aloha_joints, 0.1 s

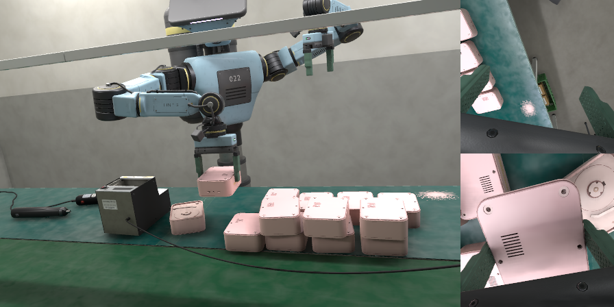R joints 84 54 -93 112 77 -85 -77, 430 -259 145, 8 -7 -99, -70 -72 0, 98. L joints 121 48 -91 114 -62 101 -97, 354 198 395, 0 0 -100, -25 97 0, 110. Torso joints 271. Camera 1369 -677 475, -87 43 -25, 47 88 -11
[2.104, 0.836, -1.582, 1.990, -1.082, 1.770, -1.688, 1.00, 1.463, 0.935, -1.620, 1.949, 1.353, -1.489, -1.338, 0.89, 0.271]

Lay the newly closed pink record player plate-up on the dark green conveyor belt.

[2.105, 0.836, -1.582, 1.991, -1.081, 1.771, -1.688, 1.00, 1.476, 1.034, -1.626, 1.893, 1.369, -1.462, -1.487, 0.80, 0.271]
